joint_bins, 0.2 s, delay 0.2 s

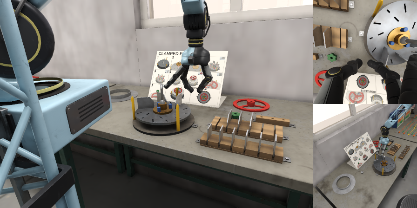R joints 43 38 23 111 -23 35 -90, 623 -260 145, 1 1 -100, 11 99 1, 13, tips 0 -19 176, 30 122 159, 0 17 178, -30 125 157. Torso joints 609. Base. Camera -235 -378 400, 88 31 -35, 31 -95 -6

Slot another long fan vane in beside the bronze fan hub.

141 134 124 126 125 122 118 22 128 128 128 128 128 128 128 128 128 128 128 128 128 128 128 128
